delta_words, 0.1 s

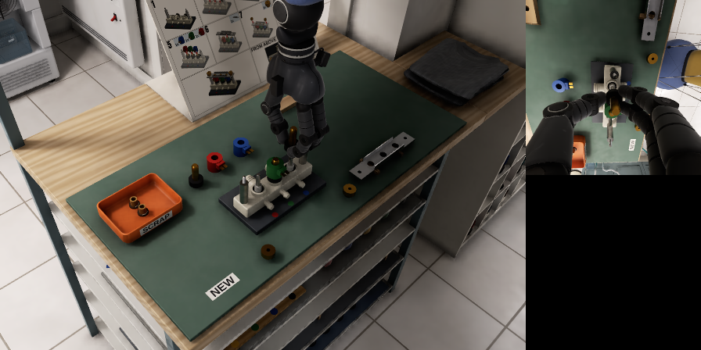R 77 659 725, 4 100 -6, 68 -7 -73, 16, tips 0 -22 176, 15 17 178, -15 17 178. Base. Camera 785, 3 72 69, 100 -4 0

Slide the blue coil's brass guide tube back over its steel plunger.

R down 20 close 15t500516494i500490495m500489496 B500500500
